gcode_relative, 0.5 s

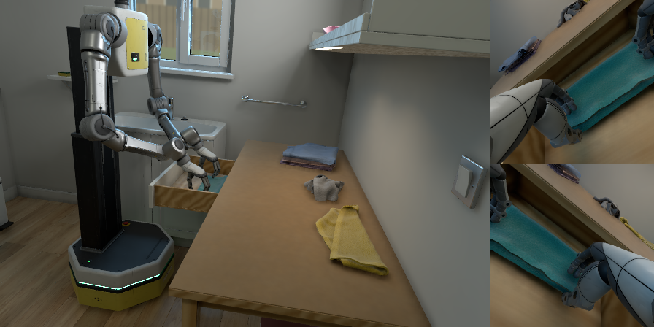R 465 -130 709, 2 0 -100, 100 2 2, 39, tips 14 23 134, 25 78 135, 7 78 135, -12 79 131. L 461 83 709, 2 0 -100, -100 -1 -2, 39, tips 14 -23 134, 25 -78 135, 6 -78 135, -11 -79 131. Base. Camera 852 -1522 1363, -12 94 -33, 99 15 8

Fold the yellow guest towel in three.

T1 G91 G1 X-18.0 Y0.2 Z10.4 A-0.4 B1.1 C0.0 S39.0
T2 G91 G1 X-17.7 Y-0.7 Z9.7 A0.2 B0.5 C0.5 S39.1
